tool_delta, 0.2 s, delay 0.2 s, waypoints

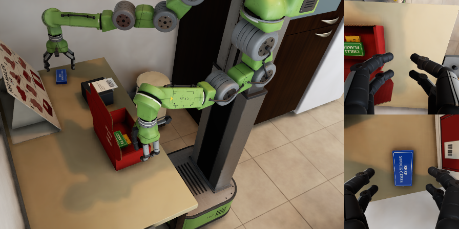R -431 989 1277, 0 100 0, -97 0 -26, 96, tips 19 -56 146, 18 56 147, -18 56 146, -18 -56 147. L -1 887 714, -1 100 3, 49 3 -87, 30, tips 18 23 146, 18 -23 147, -18 -22 146, -18 23 147. Base. Camera 1062, 8 70 71, 99 -11 0

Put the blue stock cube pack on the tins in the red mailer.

R497504520500500500480t500513500i500489500m500488500r500511500 L500500500500500500499t500500500i500500500m500500500r500500499 B500500500
